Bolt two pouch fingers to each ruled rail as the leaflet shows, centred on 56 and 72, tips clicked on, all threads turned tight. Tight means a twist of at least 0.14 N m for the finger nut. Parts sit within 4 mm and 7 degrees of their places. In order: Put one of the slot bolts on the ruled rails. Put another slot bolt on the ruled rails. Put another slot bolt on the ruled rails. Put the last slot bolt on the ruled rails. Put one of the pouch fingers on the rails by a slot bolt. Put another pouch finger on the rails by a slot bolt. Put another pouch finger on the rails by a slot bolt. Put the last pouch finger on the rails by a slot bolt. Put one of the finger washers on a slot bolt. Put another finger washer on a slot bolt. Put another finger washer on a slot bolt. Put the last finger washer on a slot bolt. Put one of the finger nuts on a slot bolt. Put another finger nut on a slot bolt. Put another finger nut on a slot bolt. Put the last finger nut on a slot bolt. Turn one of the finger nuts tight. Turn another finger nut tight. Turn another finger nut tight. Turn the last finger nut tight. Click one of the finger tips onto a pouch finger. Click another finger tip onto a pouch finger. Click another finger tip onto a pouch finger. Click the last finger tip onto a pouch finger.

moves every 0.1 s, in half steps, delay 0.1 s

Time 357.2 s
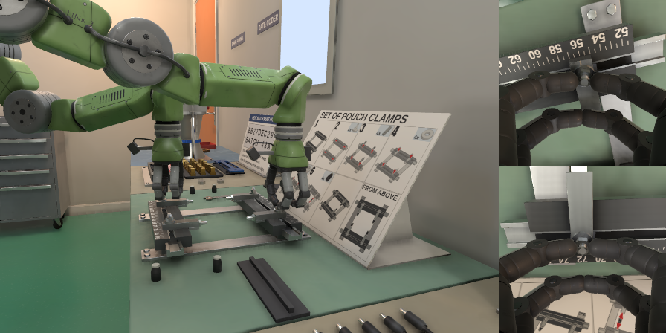C510 R522552424500600500477500597009t519488631i518513631m482507630r482495630e455478384 L455552441500600500503500600009t519513631i518488631m482494629r482506629e377502444

R497500480500612500500i501488493e506500494 L491502484500610500500i498512493
R492500480500612500500i501487493 L488502487500610500500i498512493
R489500483500610500500t499507496i501487493 L487500489498610499500i498512493
R486500485500610500500i501487493 L484500490498612499500i498512493
R483500488500612500500i502487493 L483502494500612500500i498512493
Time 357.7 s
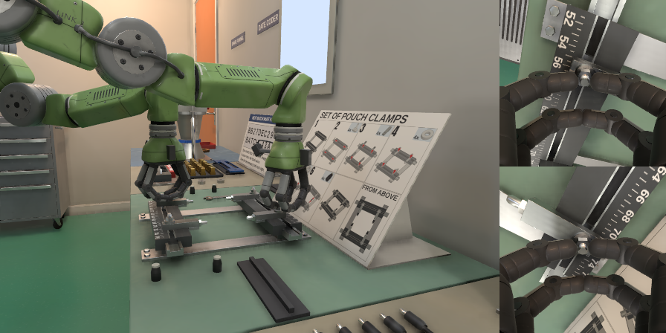C510 R521552420500600500562500578009t519488631i518513631m482507630r482495630e454479381 L453552438500600500580500560009t519513631i518488631m482494629r482506629e375498443

R482500490498612499500i502487493 L482502496501610498500i498512493
R481502493498610499500i502487493 L483502500500610500500i498513493
R480502497500610500500i502487493 L482500502500610500500i498513493
R480502502500610500500i502488493 L483502505500610500500i498513493
R482502504500610500500i501488493 L487502508498612499500i498513493
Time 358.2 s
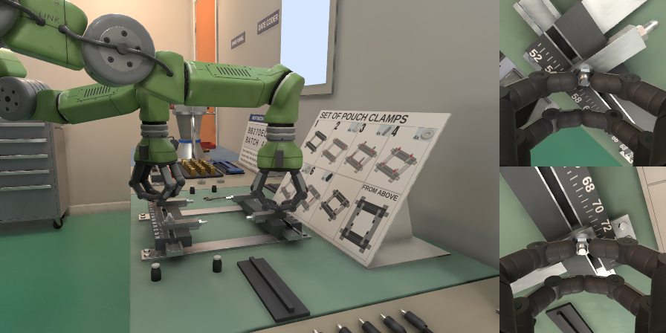C510 R517552418500600500598500480009t518488631i518513631m482507630r482495630e450479379 L448552437500600501590500456009t519513630i518488631m482494629r482506629e371495444

R481502506500610500500i501488493 L488502511498612499500i498513493
R484502509500612500500i501488493e504494508 L491502514500612500500t500494497i498513493
R485502512500612500500i501488493 L495502515500610500500i498513493
R488500515500610500500i501488493 L497500516500610500500i498513493
R490500516500610500500i501488493 L501500515500610500500i498513492
